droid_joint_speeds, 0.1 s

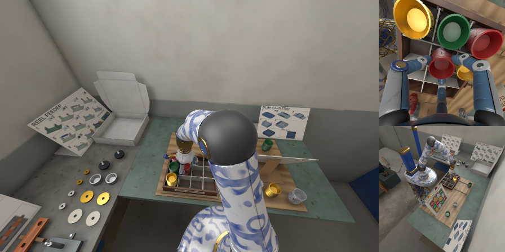R joints -44 23 -15 118 10 41 37, 398 207 919, -1 0 -100, 97 -25 -1, 45, tips 0 -31 146, 26 15 146, -26 15 146. Torso joints 537. Base. Camera 23 158 1567, 73 6 -68, 8 -100 0

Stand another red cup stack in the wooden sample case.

[0.01, 0.05, 0.02, 0.00, 0.02, -0.05, -0.01, 0.79, 0.000, 0.000, 0.000, 0.000, 0.000, 0.000, 0.000, 0.000, 0.000, 0.000, 0.000, 0.000, 0.00]
